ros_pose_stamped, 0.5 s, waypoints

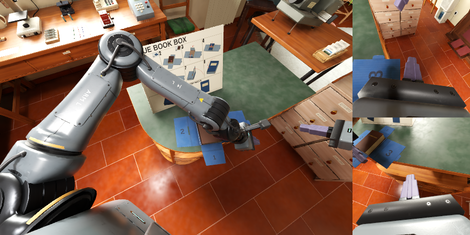R 639 -328 938, 12 74 -66, 99 -16 0, 0. L 486 -179 918, 37 -70 -61, -89 -46 0, 0. Base. Camera 212 32 1420, 36 22 -91, 52 -85 0
right_pose: {position: {x: 0.6394, y: -0.3276, z: 0.9385}, orientation: {x: -0.694, y: -0.591, z: -0.313, w: 0.267}}
right_gripper: {position: 0.0000}
left_pose: {position: {x: 0.4858, y: -0.1791, z: 0.9175}, orientation: {x: 0.766, y: -0.467, z: 0.378, w: 0.228}}
left_gripper: {position: 0.0000}
base: {forward: 0.0000, left: 0.0000, turn_left: 0.000}

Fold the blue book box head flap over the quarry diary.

right_pose: {position: {x: 0.6391, y: -0.3274, z: 0.9385}, orientation: {x: -0.694, y: -0.591, z: -0.313, w: 0.267}}
left_pose: {position: {x: 0.4854, y: -0.1791, z: 0.9173}, orientation: {x: 0.766, y: -0.467, z: 0.378, w: 0.228}}
base: {forward: -0.0424, left: -0.0499, turn_left: 0.262}
